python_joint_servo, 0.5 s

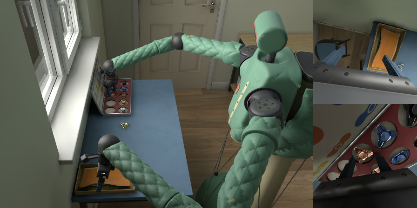R joints 79 41 -94 72 85 -77 50, 936 -352 47, 0 0 -100, -32 -95 0, 58. L joints 73 72 -74 111 73 -81 50, 748 475 212, 26 5 -97, 20 -98 0, 110. Torso joints 634. Base. Camera 427 1175 1217, 10 -77 -63, -99 -14 2
right.servo_j([1.378, 0.723, -1.633, 1.252, 1.487, -1.338, 0.869])
right.gripper.move(0.058)
left.servo_j([1.272, 1.248, -1.297, 1.931, 1.271, -1.414, 0.880])
left.gripper.move(0.110)
torso.move(0.634)
base.move(0.000, 0.000, 0.000)

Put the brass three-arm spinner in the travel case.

right.servo_j([1.400, 0.731, -1.624, 1.400, 1.473, -1.375, 0.904])
left.servo_j([1.272, 1.248, -1.296, 1.931, 1.272, -1.415, 0.880])
